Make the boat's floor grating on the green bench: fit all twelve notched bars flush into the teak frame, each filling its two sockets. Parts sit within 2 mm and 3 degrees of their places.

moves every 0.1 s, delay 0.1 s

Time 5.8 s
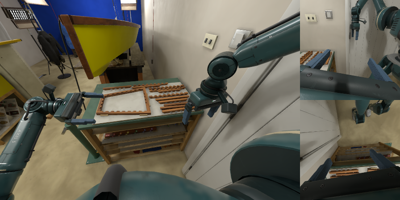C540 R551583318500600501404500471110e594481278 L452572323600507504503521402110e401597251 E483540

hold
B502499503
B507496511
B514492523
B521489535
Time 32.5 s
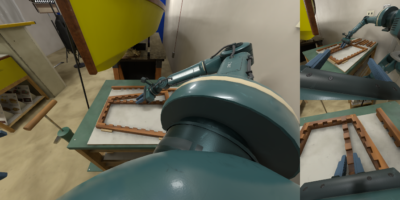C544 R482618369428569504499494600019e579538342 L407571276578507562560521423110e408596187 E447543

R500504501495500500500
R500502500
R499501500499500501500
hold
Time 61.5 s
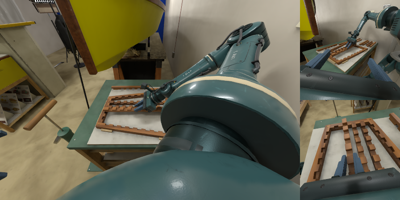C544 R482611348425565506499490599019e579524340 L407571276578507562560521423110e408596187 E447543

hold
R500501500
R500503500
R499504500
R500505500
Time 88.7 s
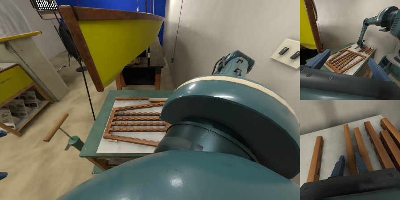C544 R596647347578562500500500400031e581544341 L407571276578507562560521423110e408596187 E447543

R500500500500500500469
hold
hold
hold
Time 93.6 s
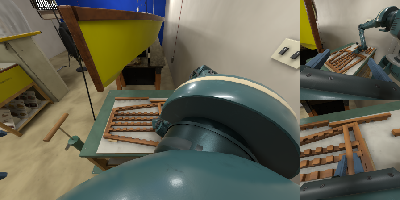C544 R522645355505562578600491500019e562561349 L407571276578507562560521423110e408596187 E447543

R499501500
R499501500
R499501500500500501500
R499502500500500502500
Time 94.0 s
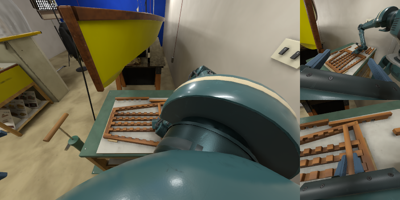C544 R522646355505562578600491500019e562562349 L407571276578507562560521423110e408596187 E447543

R500503500500500504500
R501504500500500506500
R501505500500500506500
R501504500500500505500
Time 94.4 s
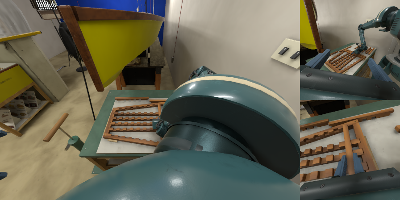C544 R522647355502563578600497500019e562562349 L407571276578507562560521423110e408596187 E447543

R500502500
R500501500
hold
hold
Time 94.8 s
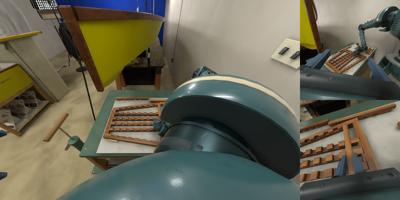C544 R522648356499562578600501500019e563562349 L407571276578507562560521423110e408596187 E447543

R500501500500500500510
R500501500500500500508
R500500500
hold
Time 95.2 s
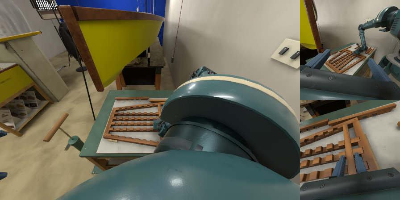C544 R522648355499562578600501500027e563562349 L407571276578507562560521423110e408596187 E447543

R500497500
R500492500
R503483499500502500500
R508473498500504500500
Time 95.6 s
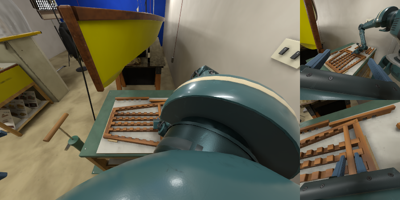C544 R522645355500563578600501499027e565560348 L407571276578507562560521423110e408596187 E447543

R516473496500508500500
R526482492500514500500
R532492490500518500500
R534498490500519500500
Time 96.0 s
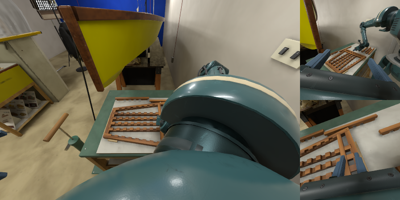C544 R530637353512563577599501484027e570555347 L407571276578506562560521423110e408596187 E447543

R534500489500519500500
R535500488499519500500
R534500488499519500500
R534500488499519499500
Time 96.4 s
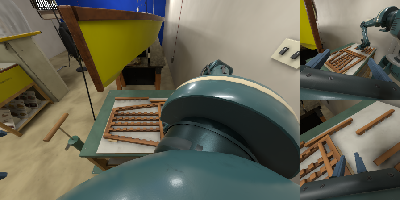C544 R545636348532563570590501457027e572554346 L407571276578506562560521423110e408596187 E447543

R534500488500519499500
R534501487500520500500
R534501487499520500500
R534500487499519500500
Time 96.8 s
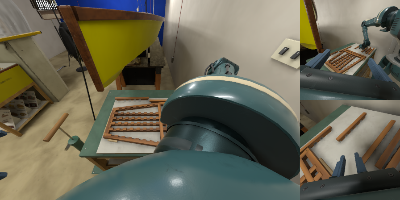C544 R560636342551564558574501433027e575551344 L407571276578507562560521423110e408596187 E447543

R533500487499519500500
R532500486499519500500
R532500486499519500500
R533500486500519500500
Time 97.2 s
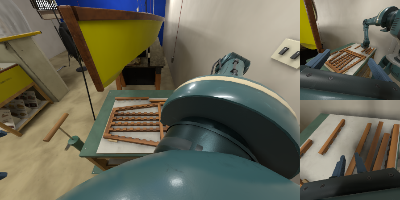C544 R575636337565564540552500415027e580545342 L407571276578507562560521423110e408596187 E447543

R533500487500519500500e514486490
R532501486499519500500
R531501486499520501500
R531500486499519501500
